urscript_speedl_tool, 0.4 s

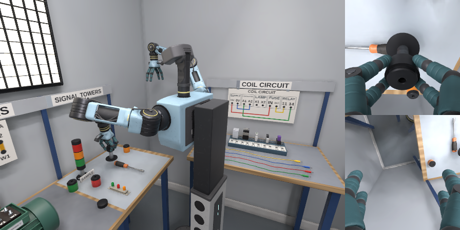R -134 127 1343, 0 100 0, -61 0 -80, 112, tips 19 -66 131, 19 66 131, -19 66 131, -19 -66 131. L -412 526 1016, 6 98 17, -93 -1 37, 28, tips 20 21 130, 19 -23 131, -19 -23 131, -19 23 131. Base. Camera 674, -1 29 96, 100 2 0

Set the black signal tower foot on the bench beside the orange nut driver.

speedl(in_tool([0.000, 0.001, 0.000, 0.00, 0.00, 0.00]), a=5) # right
rq_move(0) # right
set_thumb([0.000, 0.000, 0.000]) # right
set_index([0.000, 0.000, 0.000]) # right
set_middle([0.000, 0.000, 0.000]) # right
set_ring([0.000, 0.000, 0.000]) # right
speedl(in_tool([0.074, -0.207, 0.051, 0.11, -0.01, 0.61]), a=5) # left
rq_move(224) # left
set_thumb([0.000, 0.000, 0.000]) # left
set_index([0.000, 0.000, 0.000]) # left
set_middle([0.000, 0.000, 0.000]) # left
set_ring([0.000, 0.000, 0.000]) # left
set_base([0.000, 0.000, 0.000])
